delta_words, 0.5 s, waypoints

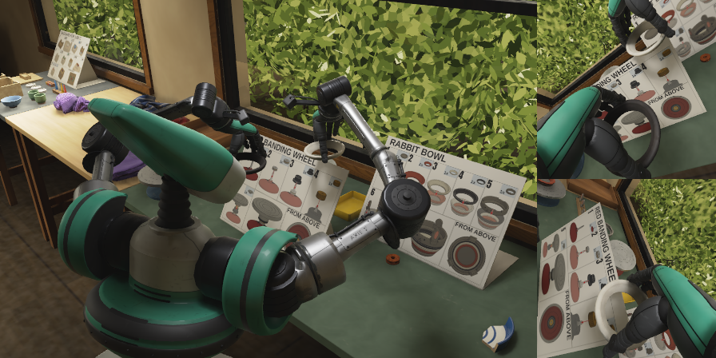R 106 586 1309, 0 100 3, -5 -3 100, 96, tips 15 -13 123, 21 106 124, 4 105 126, -12 103 122, -28 100 104. L -89 589 1254, 0 100 1, -65 1 -76, 96, tips 15 17 121, 21 -108 123, 4 -107 125, -12 -105 122, -27 -98 106. Base. Camera 1713, -3 45 89, 100 6 0

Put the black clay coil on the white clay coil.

R away 1 tipaway 0 close 8t499523505i498488504m501495501r501498501l500500500 L away 1 close 2t498481504i499509503m501507501r500506501l500500500 B536653495
